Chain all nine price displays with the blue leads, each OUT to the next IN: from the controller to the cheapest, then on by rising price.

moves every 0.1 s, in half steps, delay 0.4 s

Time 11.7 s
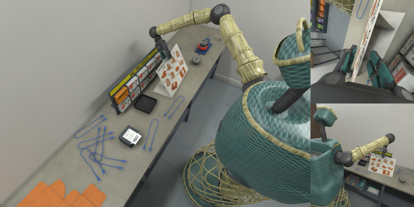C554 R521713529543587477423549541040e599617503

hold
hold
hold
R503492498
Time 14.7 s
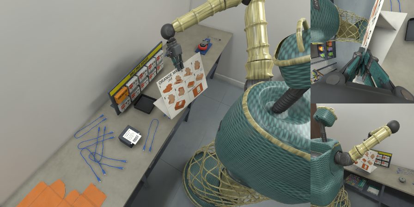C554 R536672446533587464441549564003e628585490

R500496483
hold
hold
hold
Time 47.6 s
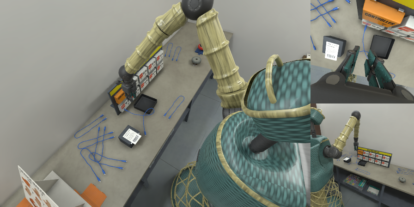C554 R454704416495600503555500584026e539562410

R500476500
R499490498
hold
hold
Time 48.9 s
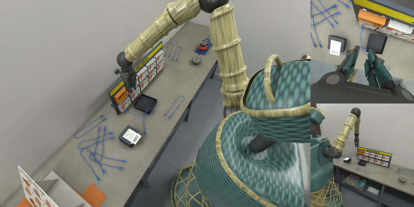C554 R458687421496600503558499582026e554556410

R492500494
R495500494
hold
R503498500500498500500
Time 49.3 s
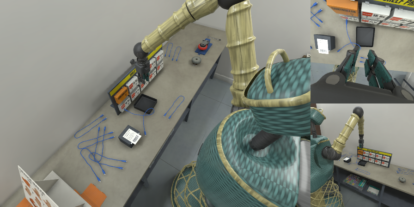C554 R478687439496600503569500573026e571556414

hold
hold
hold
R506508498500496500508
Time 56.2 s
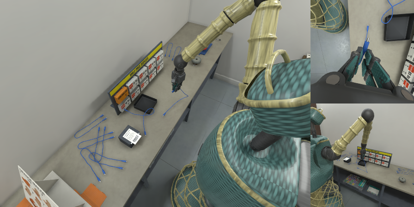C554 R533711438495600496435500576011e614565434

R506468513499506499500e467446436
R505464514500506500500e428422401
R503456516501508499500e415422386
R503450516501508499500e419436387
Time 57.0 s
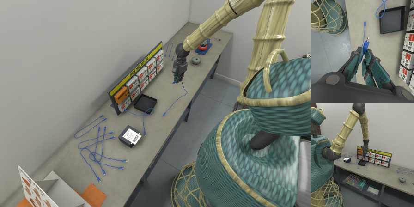C554 R535696445495600496443500582011e610550413

R515404538500518500500e434474393
R516388545501522499500e441482403
R518382554501526499500e441490416
R520378559499526499500e420502421
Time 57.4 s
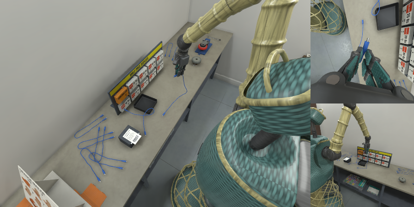C554 R538685451495600497449500586011e596541393

R516378558499526499500e392516430
R483414539501528499500e376528447
R442470516501528499500e387532472
R423538491500528497500e405534486
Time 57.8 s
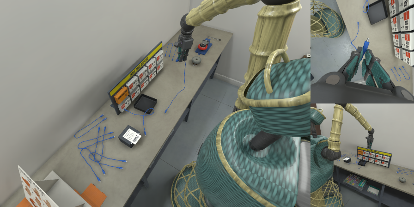C554 R542661462494600498465500594011e584537372

R420586470499528499500e425532494
R422608457500528500500e439528498
R425612451501528501500e435532496
R424612450500526503500e428540494
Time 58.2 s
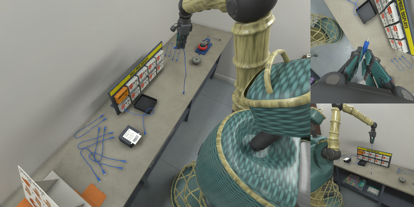C554 R535647469494600500484499599011e561541360

R425614451499526501500e446534508
R425612451500526500500e454530517
R426612453501526501500e462526526
R425610451500524503500e461532532
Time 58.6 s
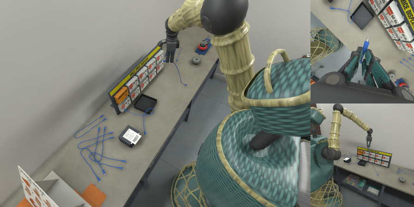C554 R519669460495600501505500600011e545548359

R424612450500524503500e462534539
R424612453500522500500e461538543
R424610453500522500500e454546541
R424610453500520503500e442556528
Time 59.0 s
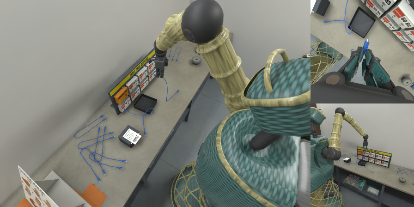C554 R502693450495600502524499597011e533556361

R424610450500520503500e436564522
R422612454500518503500e441566533
R422612460499516501500e440576532
R422612473499514501500e437584526
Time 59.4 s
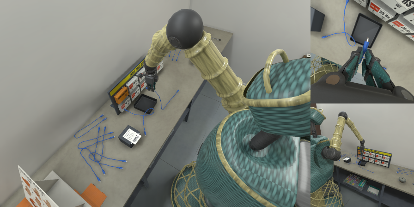C554 R486716441496600502539499592011e522565368

R424608484501512501500e444588533
R434592497501508501500e455578537
R447574512e464570532
R462552517e476552524
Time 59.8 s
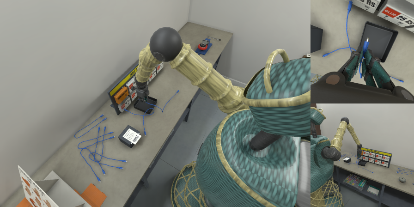C554 R469740432496600502551500586011e508581373

R477532513e486534518
R488512508e495514510
R497504503
hold
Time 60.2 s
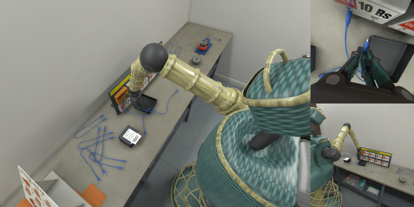C554 R456759433497600503555499584011e497599378

hold
hold
R490500506
R482502513
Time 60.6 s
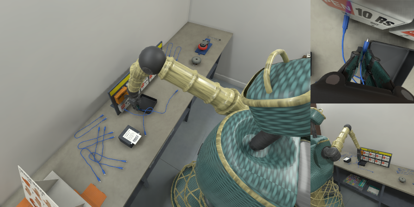C554 R454762434496600503555500584011e495603380

R479502516
R481502514
R485500510
R487500506
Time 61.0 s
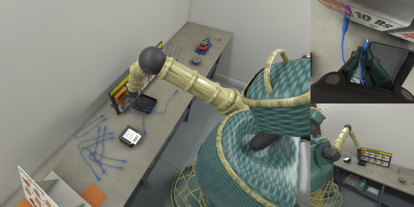C554 R452762435496600503555500584011e495604380

R490500504
R493500504
R494500502
R493500504
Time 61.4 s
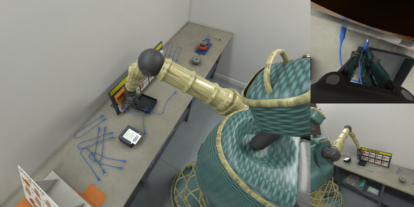C554 R448762438496600503555500584011e493607381

hold
hold
hold
hold
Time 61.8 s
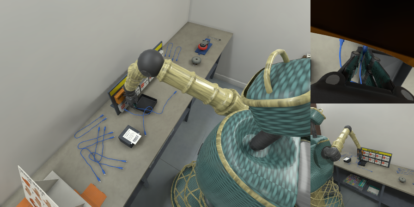C554 R447762439496600503555500584011e493608381

R494498502
R491498505
R488498508
R487498509
R485498508
R487498509
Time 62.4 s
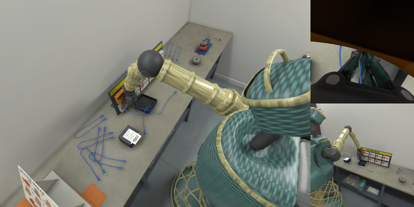C554 R447762439497600503555500583011e493608381

hold
R488498508
hold
hold
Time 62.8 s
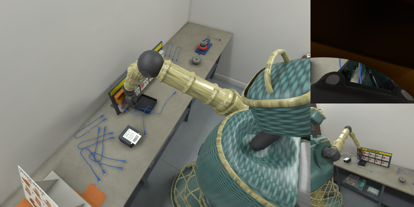C554 R446762439496600503555499583011e493609381

hold
R493498504
R497498503499498499515
hold
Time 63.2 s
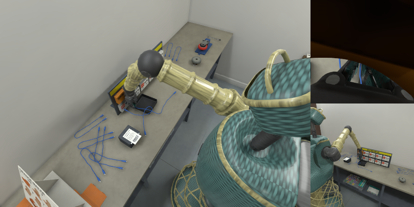C554 R446762440495600504555499583011e493609381

hold
hold
hold
hold
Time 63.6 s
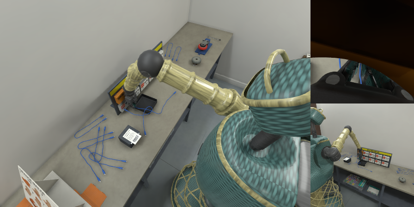C554 R446762440495600504555499583012e493608381

R501492499
R509482495
R522464486
R534446478499500499500e533440498
R546426473e543420491
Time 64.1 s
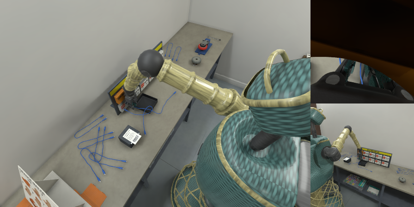C554 R446762440495600504555499583026e493608381

R553412469e548412473
R556402464e554408458
R558400462e558410451
R557398465e565410456
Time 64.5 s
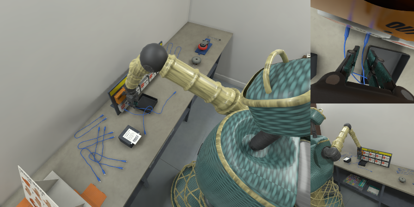C554 R451753436495600504555499584026e497600380

R557398465e576410465
R557398465e579414460
R555398465
R552398465e582428451
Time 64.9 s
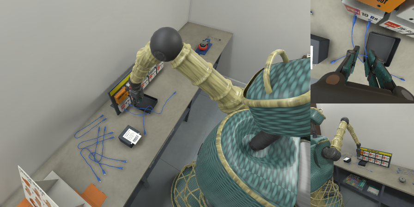C554 R463732429495600504555499584026e508581372

R550400466e589432459
R547412472e581444458
R541424477e564458454
R530440479e549470459
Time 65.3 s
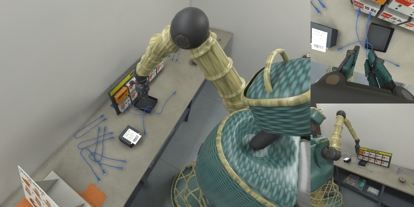C554 R474711421495600504555500584026e525562363

R521452484e537478467
R515468490e525486477
R509480495e515492487
R506492498e506496495
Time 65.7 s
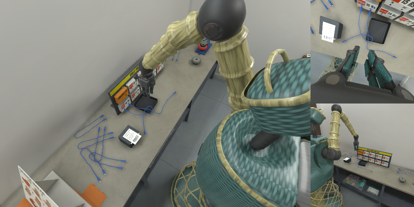C554 R484693415495600503555500584026e542550354

R501498499e501498499
hold
hold
hold
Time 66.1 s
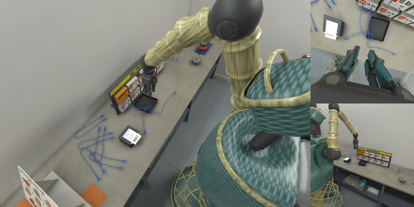C554 R487687413495600503555500584026e548546348

R499502499501498499500
R499510496500490497500
R501522492499480493500e495504528
R502534487498470491500
R502544485496458490500
